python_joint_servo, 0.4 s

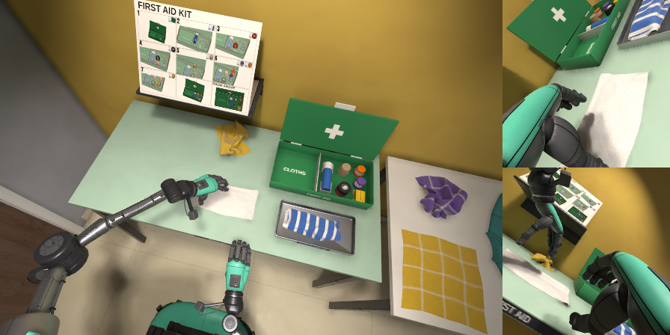R joints -11 35 -36 125 -74 -39 90, 438 -99 82, 79 10 -60, 60 7 80, 54, tips 15 12 124, 21 81 125, 4 82 125, -13 82 121, -28 84 109. L joints 69 31 -71 78 67 -44 0, 623 40 86, 11 -9 -99, -71 69 -14, 96, tips 15 12 123, 21 -104 125, 4 -106 125, -12 -107 122, -28 -104 102. Torso joints 271. Base. Camera 271 -148 1019, 48 7 -87, 23 -97 5
right.servo_j([-0.188, 0.603, -0.627, 2.179, -1.286, -0.677, 1.570])
right.gripper.move(0.054)
right.move_thumb(0.015, 0.012, 0.124)
right.move_index(0.021, 0.081, 0.125)
right.move_middle(0.004, 0.082, 0.125)
right.move_ring(-0.013, 0.082, 0.121)
right.move_little(-0.028, 0.084, 0.109)
left.servo_j([1.205, 0.533, -1.247, 1.354, 1.162, -0.765, -0.006])
left.gripper.move(0.096)
left.move_thumb(0.015, 0.012, 0.123)
left.move_index(0.021, -0.104, 0.125)
left.move_middle(0.004, -0.106, 0.125)
left.move_ring(-0.012, -0.107, 0.122)
left.move_little(-0.028, -0.104, 0.102)
torso.move(0.271)
base.move(0.000, 0.000, 0.000)

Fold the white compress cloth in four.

right.servo_j([-0.179, 0.567, -0.748, 2.006, -1.780, -0.807, 1.984])
right.move_little(-0.028, 0.083, 0.109)
left.servo_j([1.257, 0.311, -1.248, 1.012, 1.346, -0.857, -0.337])
left.move_index(0.021, -0.106, 0.124)
left.move_ring(-0.013, -0.106, 0.122)
left.move_little(-0.028, -0.105, 0.103)
